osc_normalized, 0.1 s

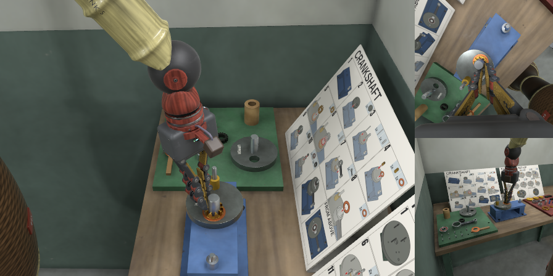R 556 -163 128, 8 -7 -99, -94 -33 -6, 5. Camera 418 -713 743, 21 74 -64, 95 -31 -4

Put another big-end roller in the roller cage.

[0.000, 0.000, 0.000, 0.000, 0.000, 0.000, 0.70]
